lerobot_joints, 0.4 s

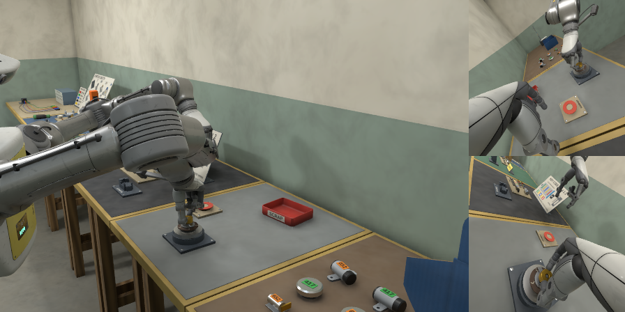R joints 108 47 -101 107 -85 32 -158, 517 42 63, 0 0 -100, 48 88 0, 12, tips 17 31 122, 18 71 123, 7 48 68, -11 46 60. L joints 53 80 -28 113 108 -73 -14, 586 322 159, 1 -2 -100, -50 87 -2, 44, tips 12 -9 134, 16 -93 135, 7 -47 80, -10 -43 71. Torso joints 567. Base. Camera 420 -1002 556, 20 93 -29, 98 -22 -1
{"right_j1.pos": 107.7, "right_j2.pos": 47.4, "right_j3.pos": -101.1, "right_j4.pos": 107.4, "right_j5.pos": -85.4, "right_j6.pos": 31.6, "right_j7.pos": -158.1, "right_grip.pos": 12, "right_thumb_x.pos": 16.5, "right_thumb_y.pos": 31.3, "right_thumb_z.pos": 122.2, "right_index_x.pos": 17.8, "right_index_y.pos": 70.7, "right_index_z.pos": 123.5, "right_middle_x.pos": 7.1, "right_middle_y.pos": 48.3, "right_middle_z.pos": 68.0, "right_ring_x.pos": -10.6, "right_ring_y.pos": 46.0, "right_ring_z.pos": 60.4, "left_j1.pos": 53.1, "left_j2.pos": 80.4, "left_j3.pos": -27.8, "left_j4.pos": 112.8, "left_j5.pos": 108.4, "left_j6.pos": -73.1, "left_j7.pos": -14.1, "left_grip.pos": 43, "left_thumb_x.pos": 11.8, "left_thumb_y.pos": -9.2, "left_thumb_z.pos": 133.7, "left_index_x.pos": 16.1, "left_index_y.pos": -92.8, "left_index_z.pos": 135.4, "left_middle_x.pos": 6.9, "left_middle_y.pos": -46.9, "left_middle_z.pos": 80.5, "left_ring_x.pos": -10.5, "left_ring_y.pos": -43.2, "left_ring_z.pos": 71.3, "t1.pos": 566.8, "forward.pos": 0.0, "left.pos": 0.0, "turn_left.pos": 0.0}

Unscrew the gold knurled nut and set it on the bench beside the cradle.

{"right_j1.pos": 116.1, "right_j2.pos": 41.7, "right_j3.pos": -103.1, "right_j4.pos": 112.8, "right_j5.pos": -107.4, "right_j6.pos": 45.2, "right_j7.pos": -104.2, "right_grip.pos": 15, "right_thumb_x.pos": 16.4, "right_thumb_y.pos": 28.3, "right_thumb_z.pos": 121.8, "right_index_x.pos": 17.9, "right_index_y.pos": 73.8, "right_index_z.pos": 123.1, "right_middle_x.pos": 7.1, "right_middle_y.pos": 47.8, "right_middle_z.pos": 68.4, "right_ring_x.pos": -10.6, "right_ring_y.pos": 46.0, "right_ring_z.pos": 60.5, "left_j1.pos": 53.2, "left_j2.pos": 80.3, "left_j3.pos": -27.8, "left_j4.pos": 112.7, "left_j5.pos": 108.3, "left_j6.pos": -73.2, "left_j7.pos": -14.1, "left_grip.pos": 43, "left_thumb_x.pos": 11.8, "left_thumb_y.pos": -9.2, "left_thumb_z.pos": 133.7, "left_index_x.pos": 15.8, "left_index_y.pos": -92.4, "left_index_z.pos": 135.1, "left_middle_x.pos": 6.9, "left_middle_y.pos": -46.9, "left_middle_z.pos": 80.7, "left_ring_x.pos": -10.5, "left_ring_y.pos": -43.2, "left_ring_z.pos": 70.7, "t1.pos": 566.9, "forward.pos": 0.0, "left.pos": 0.0, "turn_left.pos": 0.0}
